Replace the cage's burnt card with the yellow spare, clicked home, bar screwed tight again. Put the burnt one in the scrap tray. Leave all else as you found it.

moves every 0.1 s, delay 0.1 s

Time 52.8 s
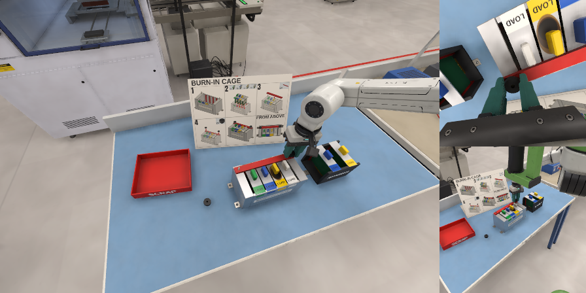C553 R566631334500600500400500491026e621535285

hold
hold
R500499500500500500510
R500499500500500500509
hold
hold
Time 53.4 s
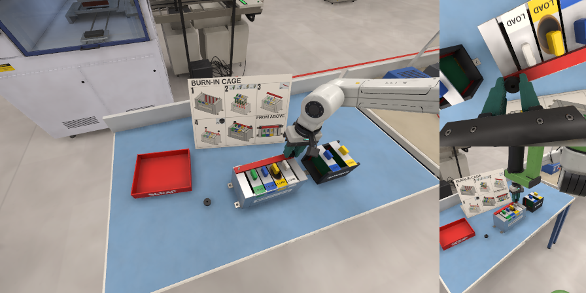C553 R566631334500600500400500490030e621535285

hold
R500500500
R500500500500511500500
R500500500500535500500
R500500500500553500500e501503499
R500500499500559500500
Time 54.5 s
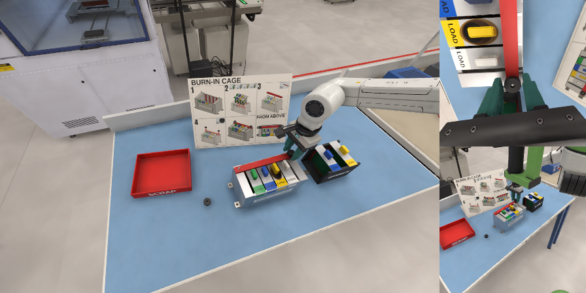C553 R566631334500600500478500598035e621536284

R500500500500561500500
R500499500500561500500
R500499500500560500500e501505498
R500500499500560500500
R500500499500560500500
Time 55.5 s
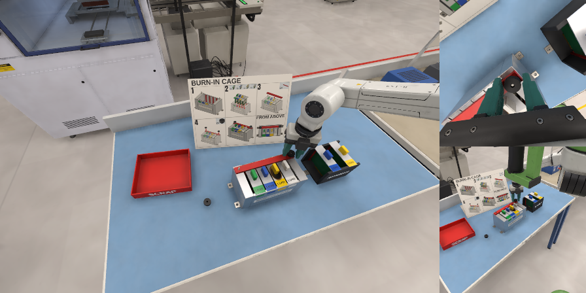C553 R566631334500600500590500457035e622540283

R500500500500561500500
R500500499500561500500
R500499500500560500500
R500499500500560500500
R500500500499561500500
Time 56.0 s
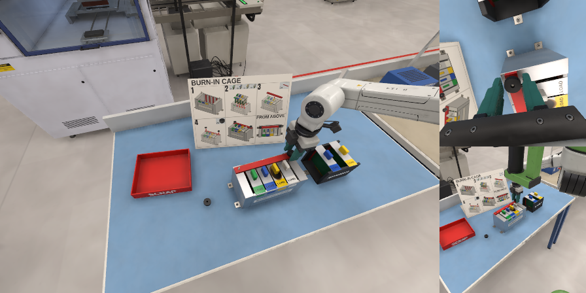C553 R566631334500600500501500400035e623543282

R500500499499549500500
R500500500500526500500e500506498
hold
hold
hold
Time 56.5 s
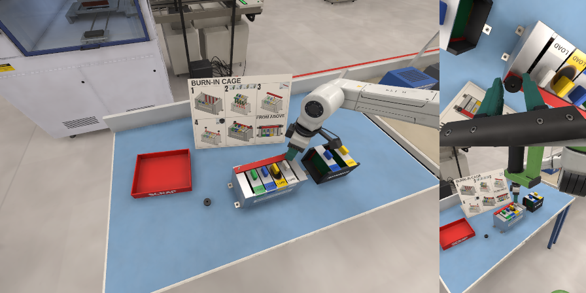C553 R566631334500600500447500415035e623545281

R500499499500500500486
hold
hold
R500500500
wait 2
R500500500500488500491
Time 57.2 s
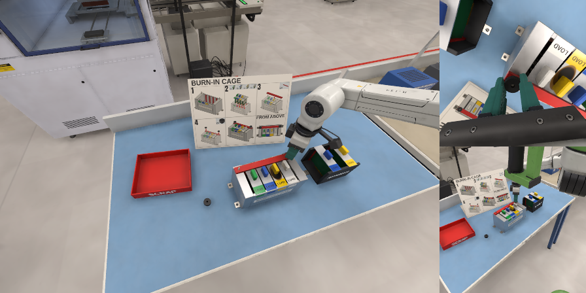C553 R566631334500600500447500415026e623545281

R500500500500465500500
R500500500500447500500
R500500500500441500500
R500500500500440500500
R500500500500439500500
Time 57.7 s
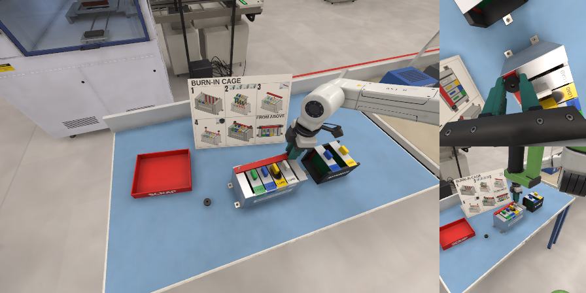C553 R566631334500600500522500402026e622542282

R500500500500439500500
R500500500500440500500
R500500500500440500500
R500500499500439500500
R500500499500439500500
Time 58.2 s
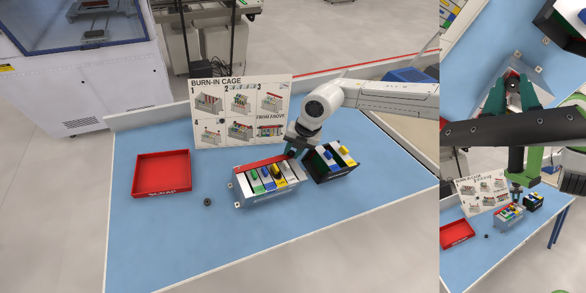C553 R566631334500600500594500466026e622540283

R500500499500439500500
R500500499500440500500
R500500500500440500500
R500500500500439500500e500500500
R500500500500439500500
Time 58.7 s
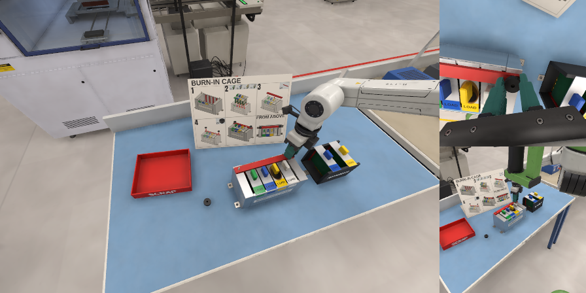C553 R566631334500600500572500570026e621537284

R500500500500440500500
R500500500500440500500
R500500500500439500500
R500500500500439500500
R500500500500440500500
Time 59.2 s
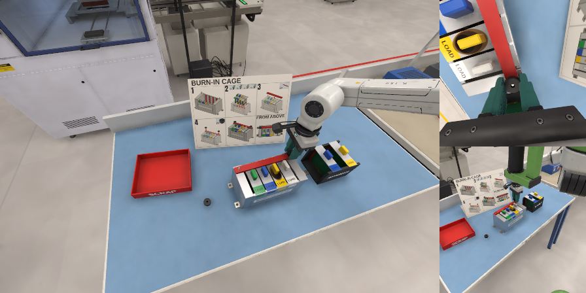C553 R566631334500600500458500591026e621536285

R500500500500440500500
R500500500500439500500
R500500500500439500500
R500500500500451500500
R500500500500474500500
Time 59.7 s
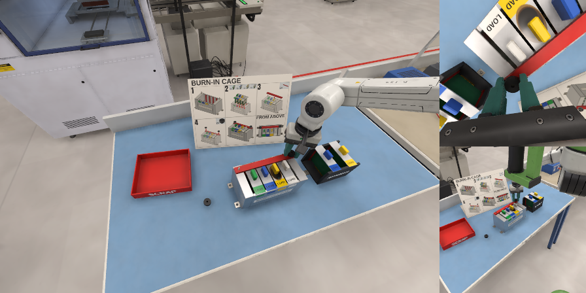C553 R566631334500600500401500513026e621535285

hold
hold
R500500500500500500510
R500500500500500500509
hold
hold
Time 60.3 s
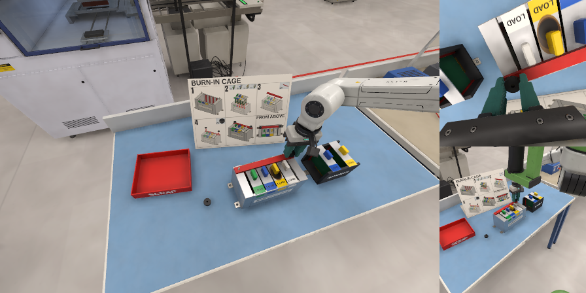C553 R566631334500600500400500490026e621534285

hold
hold
R500500500500503500500
R500500500500523500500e500504499
R500500500500545500500
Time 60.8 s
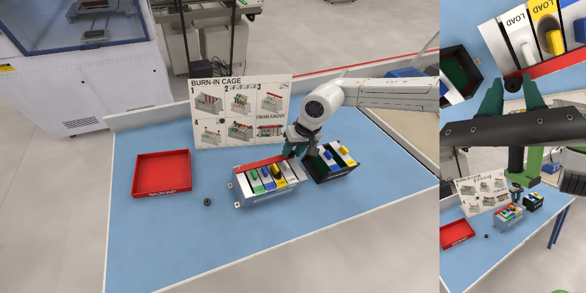C553 R566631334500600500400500496035e621535285

R500499499500557500500
R500499499500560500500
R500500500500561500500
R500500500500561500500
R500500500500560500500
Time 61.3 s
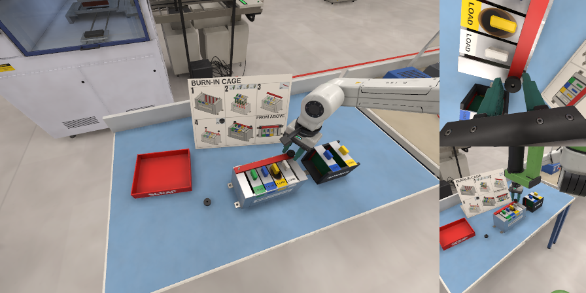C553 R566631334500600500448500585035e621536285

R500500500500560500500e502504498
R500500500500561500500
R500499499500561500500
R500499500501560500500
R500500500500560500500e501505498
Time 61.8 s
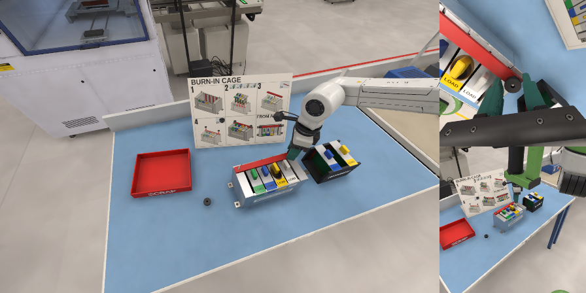C553 R566630334500600500554500584035e621536284

R500500500500560500500
R500499500500560500500
R500500499500561500500
R500500500500561500500
R500500500500560500500
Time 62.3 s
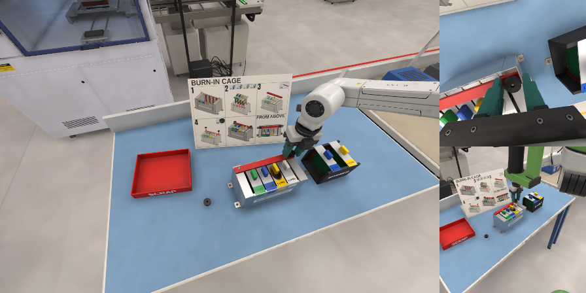C553 R566631334500600500599500489035e622539283

R500499500500560500500e500507498
R500499500500561500500
R500500499500561500500
R500500500500560500500
R499499500500560500500
